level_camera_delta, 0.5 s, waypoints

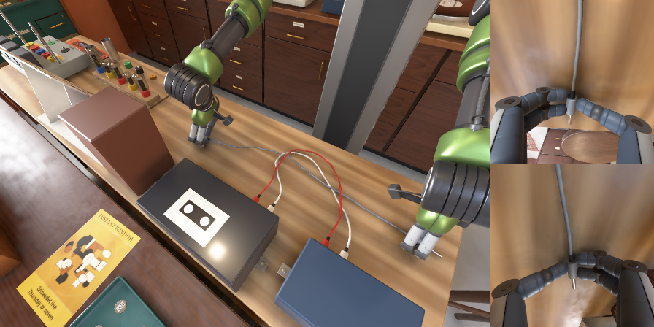R -154 499 484, -19 98 -2, -38 -9 -92, 10, tips 0 -14 128, 12 13 131, -12 12 131. L 332 499 161, 6 98 -18, 71 8 70, 10, tips 0 13 129, 12 -14 130, -12 -14 130. Base. Camera 500, -5 79 61, 100 6 0

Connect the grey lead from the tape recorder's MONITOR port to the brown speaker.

R502485497488500505491t500517487i500486491m500485491 L498484510490501511490t500483486i500514492m500514492 B500500500
